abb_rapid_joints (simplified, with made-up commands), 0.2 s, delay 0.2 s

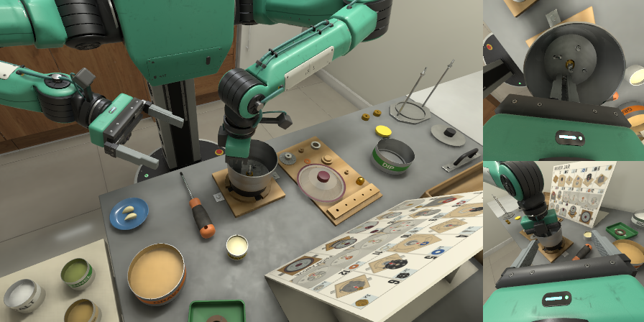R joints 127 72 -136 139 2 -13 -89, 508 -168 183, 63 73 -26, 76 -65 0, 110. L joints 103 15 -103 98 101 -79 -43, 537 -19 64, -1 0 -100, 84 -55 -1, 8. Torso joints 541. Base. Camera 906 -230 550, -58 35 -74, 46 89 6
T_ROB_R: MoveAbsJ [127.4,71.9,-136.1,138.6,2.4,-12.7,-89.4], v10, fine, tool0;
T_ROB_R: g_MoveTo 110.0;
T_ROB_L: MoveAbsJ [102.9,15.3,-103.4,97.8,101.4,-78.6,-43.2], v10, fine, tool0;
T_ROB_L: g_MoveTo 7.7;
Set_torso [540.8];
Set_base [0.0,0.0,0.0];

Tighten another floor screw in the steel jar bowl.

T_ROB_R: MoveAbsJ [127.7,71.8,-136.2,138.6,2.6,-12.7,-89.5], v10, fine, tool0;
T_ROB_L: MoveAbsJ [101.2,15.5,-101.4,97.6,99.8,-80.7,-72.4], v40, fine, tool0;
T_ROB_L: g_MoveTo 0.0;
